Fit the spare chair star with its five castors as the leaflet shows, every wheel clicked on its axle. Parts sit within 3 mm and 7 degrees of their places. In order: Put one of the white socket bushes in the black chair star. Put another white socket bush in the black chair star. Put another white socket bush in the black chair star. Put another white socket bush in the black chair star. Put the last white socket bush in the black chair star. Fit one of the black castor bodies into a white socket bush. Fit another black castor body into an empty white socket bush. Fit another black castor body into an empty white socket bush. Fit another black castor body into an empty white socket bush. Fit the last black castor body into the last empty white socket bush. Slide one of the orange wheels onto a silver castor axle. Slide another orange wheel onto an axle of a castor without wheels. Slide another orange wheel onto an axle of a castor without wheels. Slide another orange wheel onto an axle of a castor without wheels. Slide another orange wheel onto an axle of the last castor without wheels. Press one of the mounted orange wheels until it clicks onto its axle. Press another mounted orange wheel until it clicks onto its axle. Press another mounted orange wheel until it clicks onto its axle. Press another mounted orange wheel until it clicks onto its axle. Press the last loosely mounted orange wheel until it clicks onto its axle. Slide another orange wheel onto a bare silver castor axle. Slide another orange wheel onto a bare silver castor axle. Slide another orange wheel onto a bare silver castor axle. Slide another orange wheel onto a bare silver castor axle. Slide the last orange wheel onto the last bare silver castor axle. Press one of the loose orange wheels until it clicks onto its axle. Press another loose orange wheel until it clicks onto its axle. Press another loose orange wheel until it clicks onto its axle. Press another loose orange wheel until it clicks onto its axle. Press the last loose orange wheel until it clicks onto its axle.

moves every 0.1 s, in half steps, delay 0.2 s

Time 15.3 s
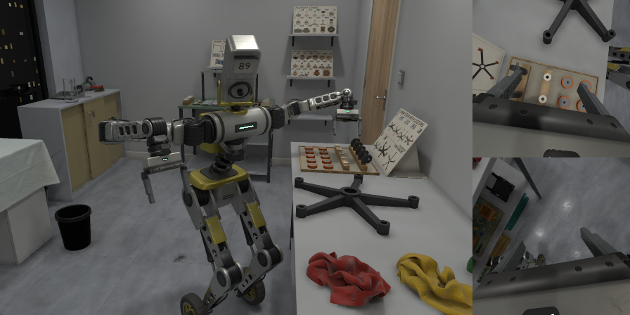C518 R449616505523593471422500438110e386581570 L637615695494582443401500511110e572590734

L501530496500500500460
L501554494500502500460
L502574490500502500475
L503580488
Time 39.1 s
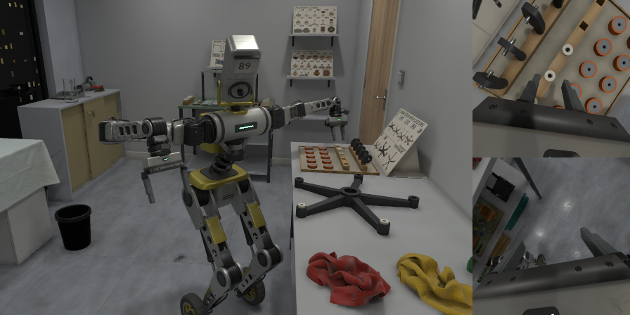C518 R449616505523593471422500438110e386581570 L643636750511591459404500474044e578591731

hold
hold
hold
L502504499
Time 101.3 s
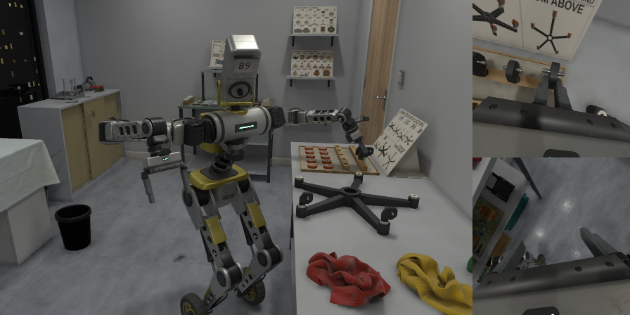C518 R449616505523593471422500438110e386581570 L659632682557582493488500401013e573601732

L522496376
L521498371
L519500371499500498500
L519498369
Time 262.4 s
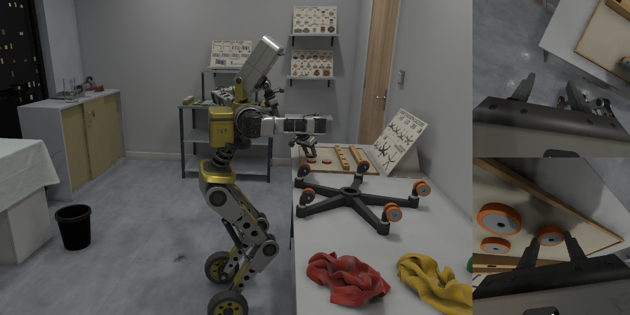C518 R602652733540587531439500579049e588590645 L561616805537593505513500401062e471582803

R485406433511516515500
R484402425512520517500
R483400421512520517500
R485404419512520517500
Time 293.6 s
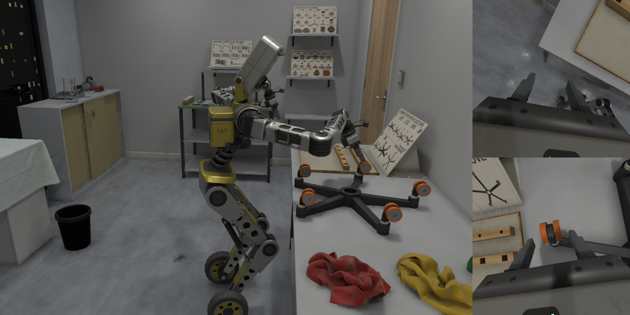C518 R640630646550586495490500401068e579595586 L561616805537593505513500401062e471582803

R500502500500500500500
hold
hold
hold
hold
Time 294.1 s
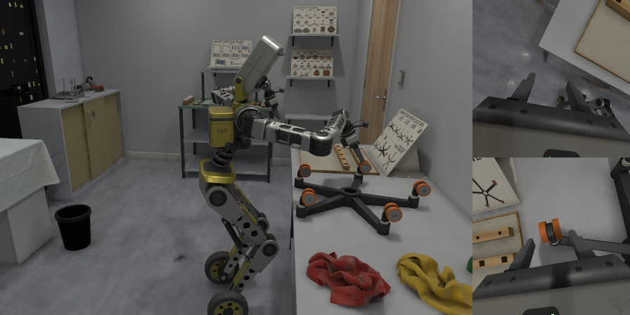C518 R640630646550587494489500401068e579595586 L561616805537593505513500401062e471582803

R504506499
R508512498
R514524498500502500500
R518534498
R520540498
R520536498
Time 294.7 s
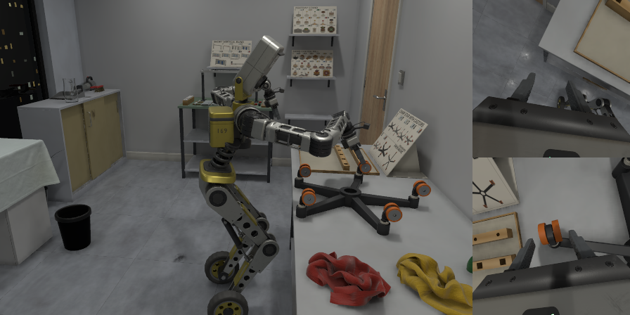C518 R642634645550587494488500401068e579597587 L561616805537593505513500401062e471582803

R516528499
R510518499500502500460
R504508499500502500460
R501502502500500500460
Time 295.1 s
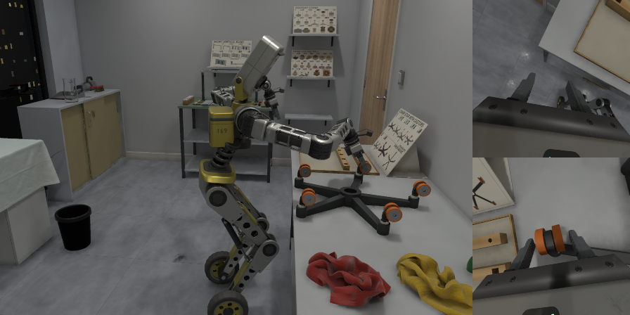C518 R646641645550587494488500401068e579599588 L561616805537593505513500401062e471582803

R501500502500500500460
R501500502500500500460
R500500500500500500460
hold
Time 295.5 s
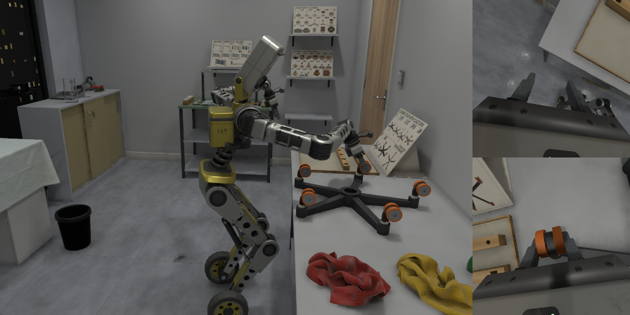C518 R646641645550587494487500401043e580600589 L561616805537593505513500401062e471582803

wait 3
R498500501501500496500
R496498501500500494500
R494498502499500492500
R494498502499500492500
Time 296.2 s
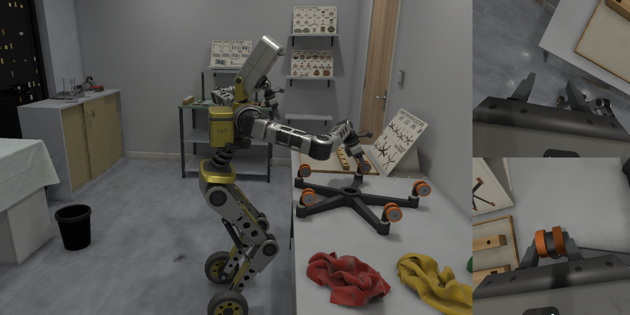C518 R646641645551586494487500401043e579600588 L561616805537593505513500401062e471582803

hold
R496502501
hold
R498502501
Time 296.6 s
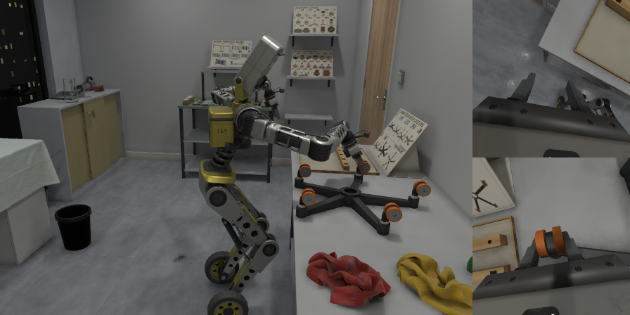C518 R646641645555583493487500401043e578600587 L561616805537593505513500401062e471582803

hold
hold
R498502501499500503509
R500500500499500503520
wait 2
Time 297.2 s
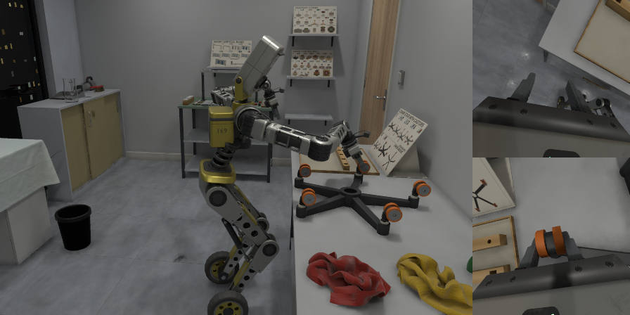C518 R645641645555583493488500401063e579600587 L561616805537593505513500401062e471582803

hold
R494492500
R488480502
R478464503
R471450501
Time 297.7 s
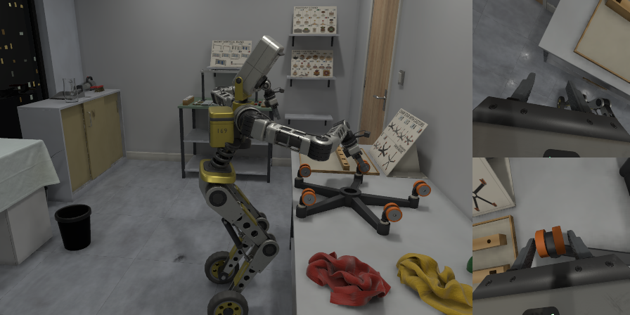C518 R645640645555584493488500401063e579599587 L561616805537593505513500401062e471582803

R477438488501500497500e495466485
R491430473e491462480
R516422451499500496500
R536422430498500494506
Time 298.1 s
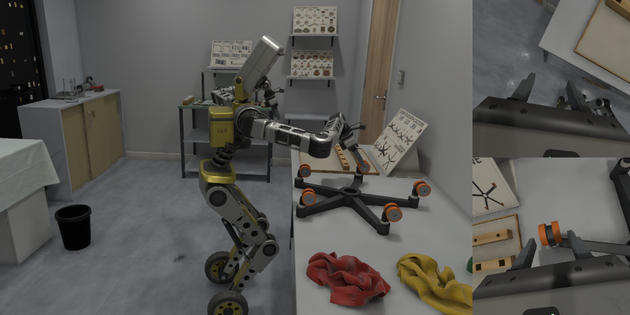C518 R640630645555583493488500401063e578595585 L561616805537593505513500401062e471582803

R548432413499498492500
R553448403499498492500
R559468395499500490500
R561486390499500490500
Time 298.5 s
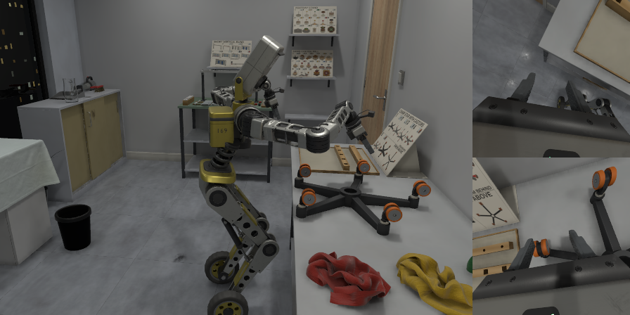C518 R648613628559580493489500401069e572588576 L561616805537593504513500401062e471582803

R562506392499498490500
R559524397499498490500
R554548405499500490500
R548564413499500490500
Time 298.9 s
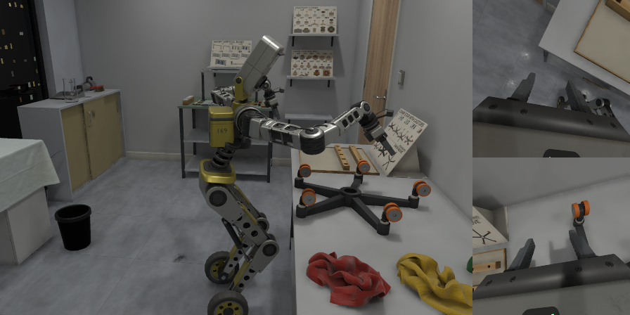C518 R661611605565576493489500401069e567590571 L561616805537593505513500401062e471582803

R539576426498500492500
R534576443498500494500
R524560463
R514538479501498496500
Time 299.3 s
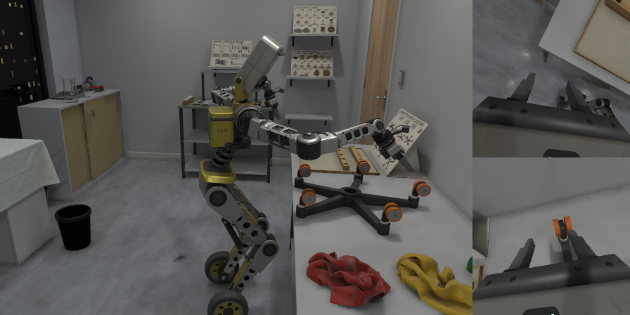C518 R669623589569572493489500401069e565594569 L561616805537593505513500401062e471582803

R506518492
R501506497500500500500
hold
hold
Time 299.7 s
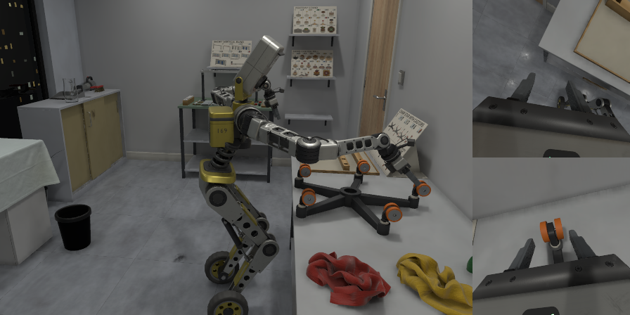C518 R673632583571570493490500400069e564597569 L561616805537593505513500401062e471582803

hold
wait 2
R504506499
R510512499500502500500
R520520496
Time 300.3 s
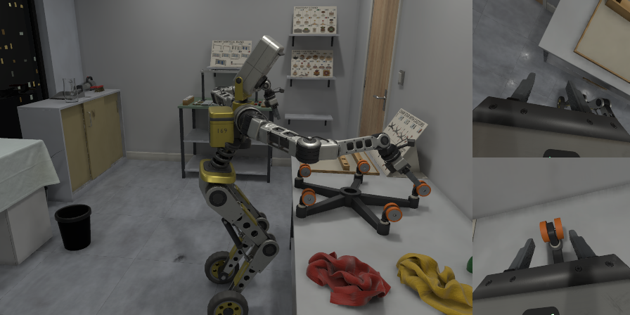C518 R673632583570571493490500400069e565597570 L561616805537593505513500401062e471582803

R528526495500502500500
R530532495500502500500
R530530495
R522522495499502498500
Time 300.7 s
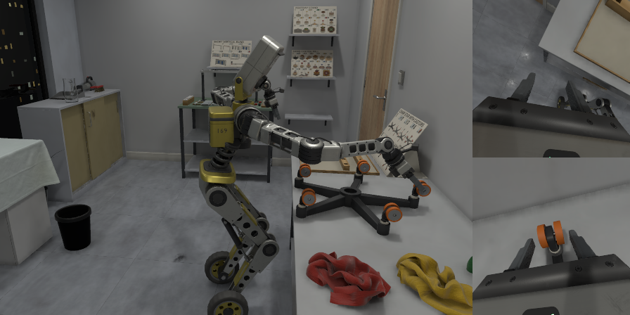C518 R679637582570571492489500401069e569599574 L561616805537593505513500401062e471582803

R514514498499502498460
R506506498500502500460
R503502503500500500460
R501500502500500500460
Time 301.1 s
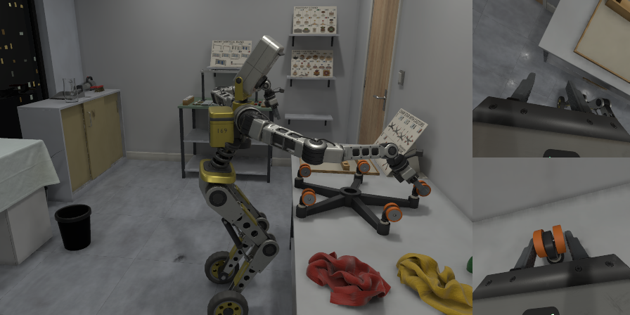C518 R682641582570571491488500401043e572600578 L561616805537593505513500401062e471582803

R501500502500500500460
R500500500500500500460
hold
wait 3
R498500501500500494500
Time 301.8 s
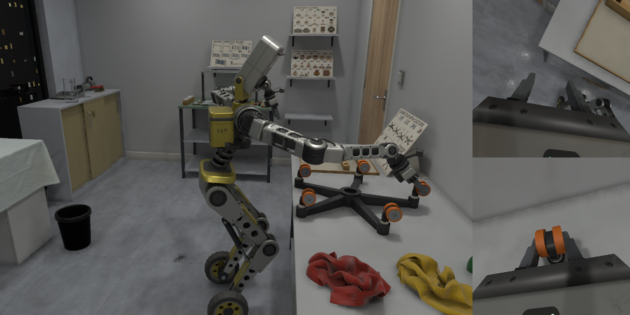C518 R682641582570571491488500401043e572600578 L561616805537593505513500401062e471582803

R494498500498500488500e485498480
R492498501498500486500
R490498501498500488500
R494500502
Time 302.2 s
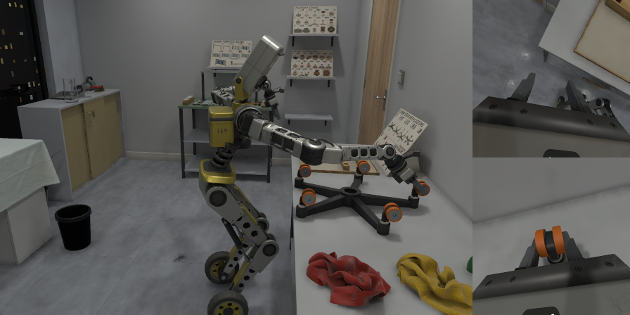C518 R681640582575566490487500401043e569600575 L561616805537593505513500401062e471582803

R496502501
R498504501
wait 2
R498504501501500502510
R498502501
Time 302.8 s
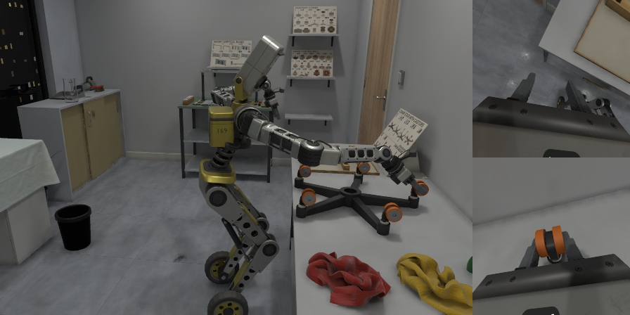C518 R681640582577563490488500401043e567601573 L561616805537593505513500401062e471582803

R500500500501500502515
hold
hold
hold
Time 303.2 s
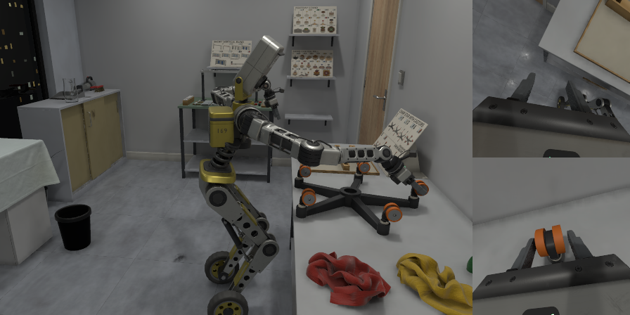C518 R680640582577563490488500401062e568601573 L561616805537593505513500401062e471582803

R492494502
R482486504
R469474502
R458466501
R448456489501500502500
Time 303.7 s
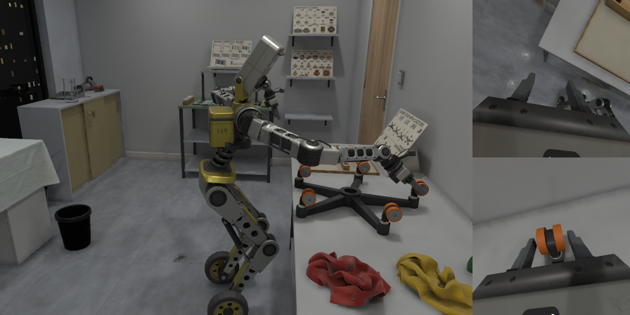C518 R679639582577563490488500401062e566600572 L561616805537593505513500401062e471582803

R443450472502500506500
R437448447502500512500
R431452428503500516506
R426462414503502516500
